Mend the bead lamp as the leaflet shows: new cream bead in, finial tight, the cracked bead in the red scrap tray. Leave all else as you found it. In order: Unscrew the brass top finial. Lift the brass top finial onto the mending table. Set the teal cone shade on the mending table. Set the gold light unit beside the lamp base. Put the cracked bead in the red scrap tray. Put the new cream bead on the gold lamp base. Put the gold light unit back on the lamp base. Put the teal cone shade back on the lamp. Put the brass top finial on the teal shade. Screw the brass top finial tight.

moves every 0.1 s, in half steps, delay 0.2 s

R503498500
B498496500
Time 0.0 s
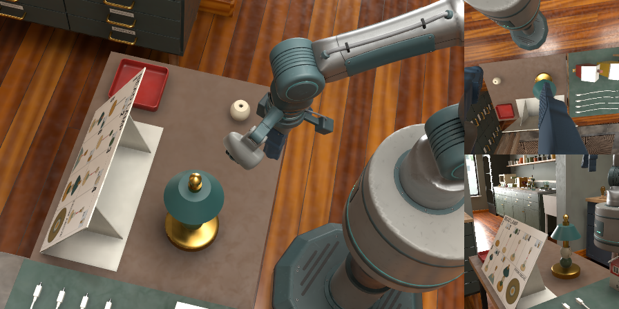C562 R543757388499600500441500419090e633665401

B493485500
B486471500
B481459500
B477451500
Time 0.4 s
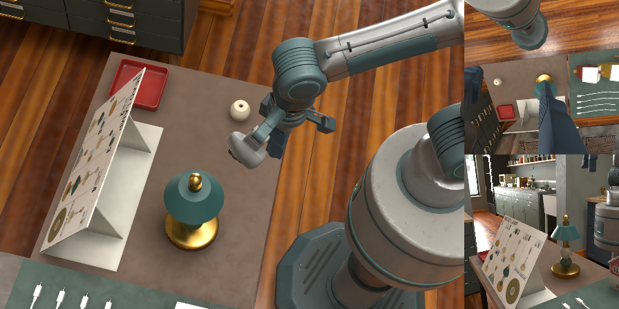C562 R548758390500600501442500419090e639665405

B476449500
B477451500
B480458500
B485469500
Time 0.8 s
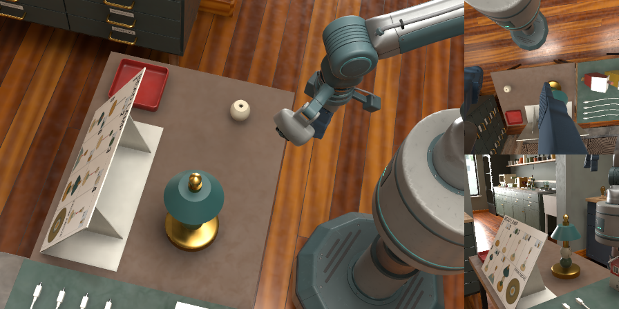C562 R569757402499600500441500419090e659665416

B492483500
hold
hold
hold
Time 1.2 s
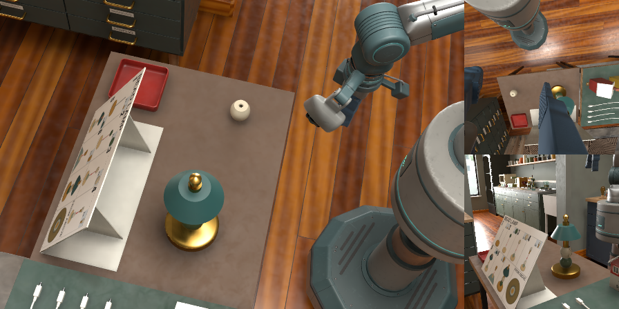C562 R578757407499600500441500419090e667665420

R506496500
hold
hold
hold
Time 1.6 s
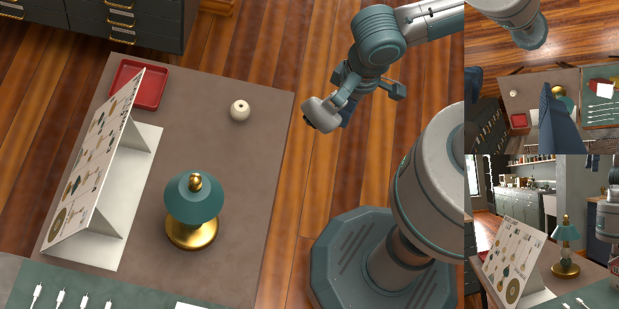C562 R577757406499600500441500419090e667665420

R500500500500502500500
R477506498500518500500
R452514496500538500500
R424526494500558500500
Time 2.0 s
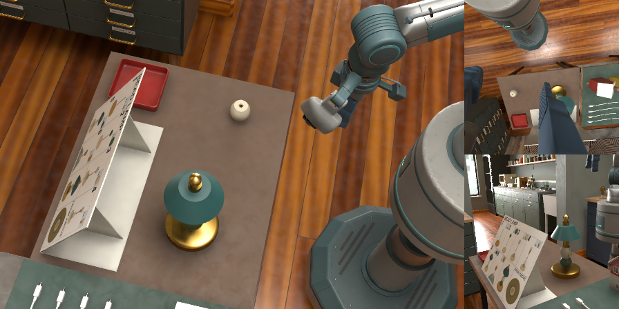C562 R575758406499600500437500422090e665665420

R407532493500570500500
R398534492500576500500
R396534492501578502500
R397534493500578503500
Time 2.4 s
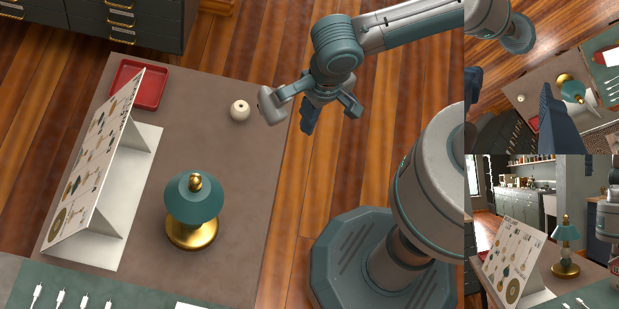C562 R556764404501600500408501460090e645669417

R398534492500578503500
R398534492501578502500
R396536492501578502500
R396536492501578502500
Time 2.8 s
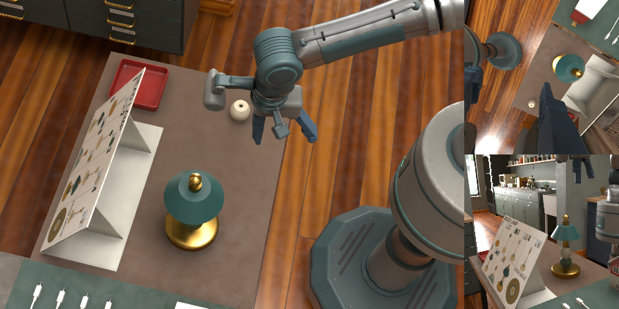C562 R534772402501600500401501517090e623680414

R397536493503576503500
R407544493503570503500
R423554492500560503500
R452554496500538503500
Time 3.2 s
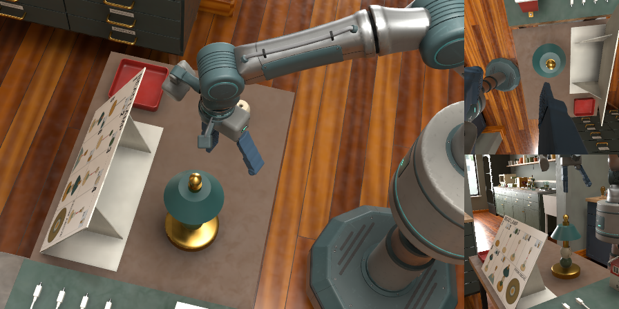C562 R512781400501600501425501567090e603696412

R482548500500516503500
R500530500
R506516500
R503504500
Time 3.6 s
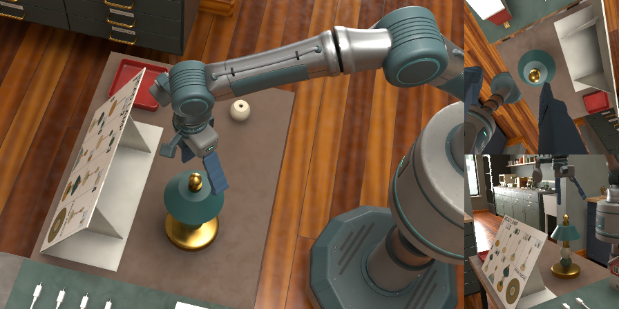C562 R505792399501600500439500579090e596704411

hold
R503498500
hold
hold
hold
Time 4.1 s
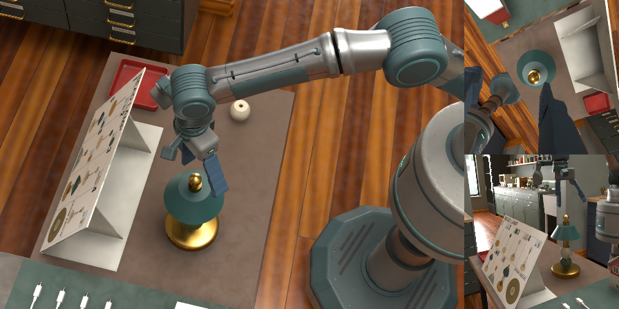C562 R505793399500600500438500579090e596704411

R506496500
R507494502
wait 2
R503496500
hold
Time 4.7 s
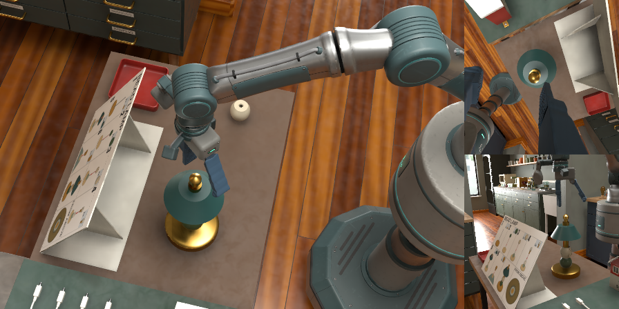C562 R505792399500600500438500579090e597704412

R504496499
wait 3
R503512497500500500460
R505530493500500500460
R505542493500500500460
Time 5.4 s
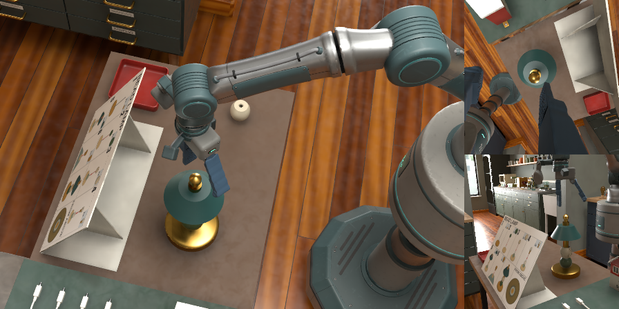C562 R505792399500600500438500579090e596704411

R503542497
R504542502501498502468
R504540502
R506528498498500501500
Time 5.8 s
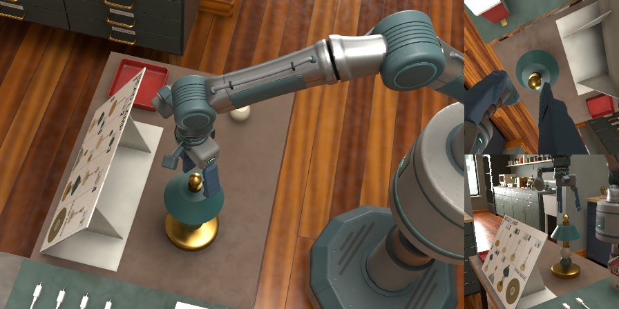C562 R505802398501600500438500578050e594707411

R507514496
R506504498
hold
R504498499
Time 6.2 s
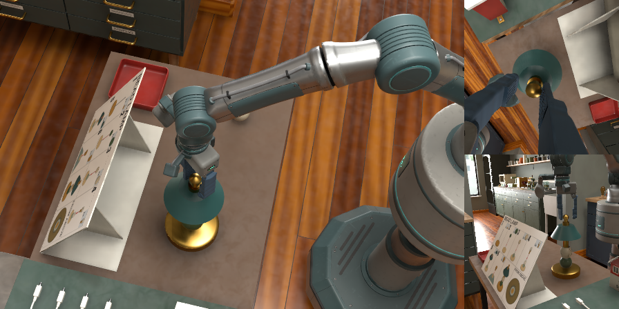C562 R506807397500600500438500578042e594708410

R504498499500500500476
hold
hold
hold
hold
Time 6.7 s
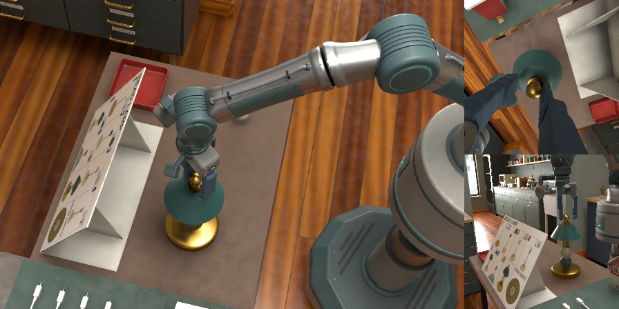C562 R506807397500600500438500578026e594708410

hold
hold
hold
R503498497500474500500
R500498494500444500500
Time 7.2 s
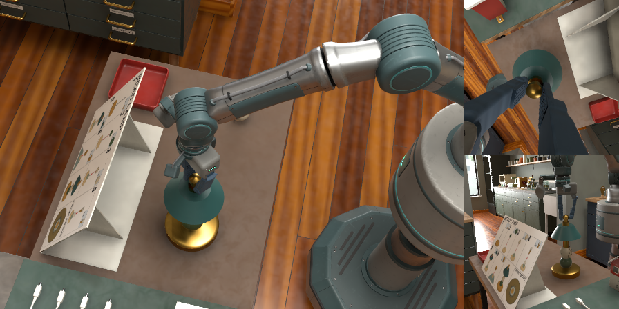C562 R506807397500600500438499578026e594707410

R498498491499414498500
R498498488499394498500
R501498486497382500500
R504496486497380500500
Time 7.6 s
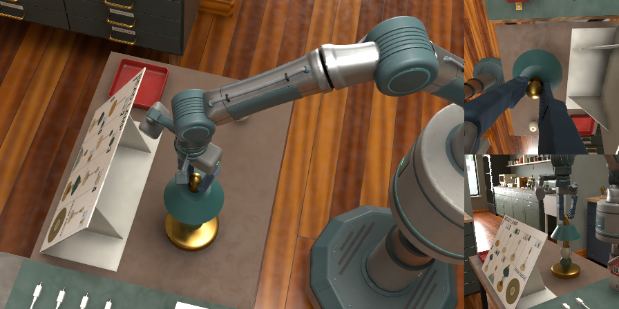C562 R505807396500600501405500532026e593709409

R508496485497380500500
R511496485497382500500
R512496487497382500500
R517496489497380500500
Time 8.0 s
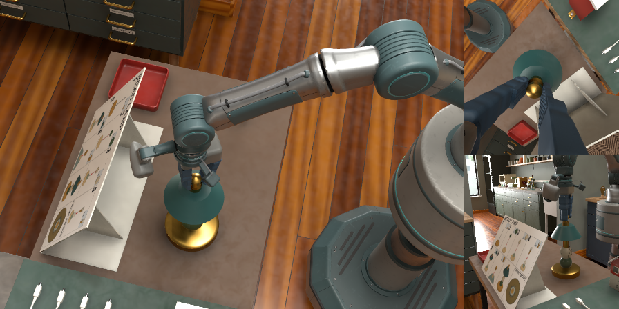C562 R505807393499600501415500448026e594709408

R519496492497380500500
R519496494496382498500
R520498499497382497500
R521496500499382498500
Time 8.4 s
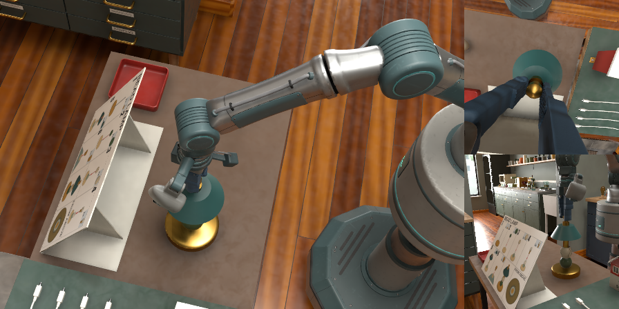C562 R507807391500600500496500400026e595707407

R520496504497382500500
R519496507499382498500
R516496510499382498500
R515496511499380498500
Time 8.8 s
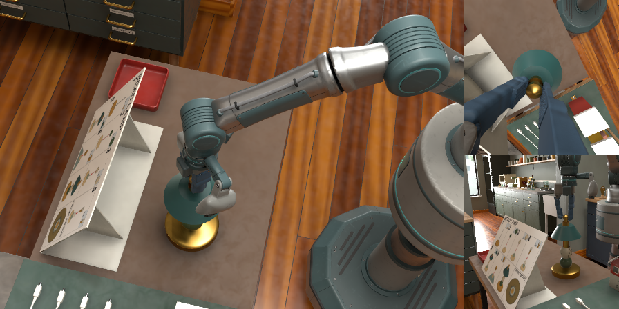C562 R510807392499600500574501433026e597704408

R512496514499380498500
R509496513499382498500
R505496515500382497500
R502496514502380499500
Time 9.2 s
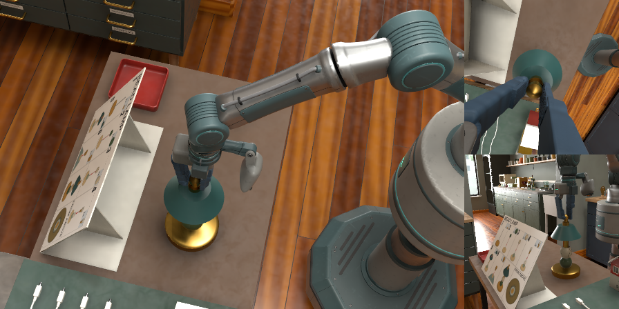C562 R511807395499600499600501502026e597703409

R499496514500380500500
R496498511500386500500
R497498508500406500500
R498498507501432502511
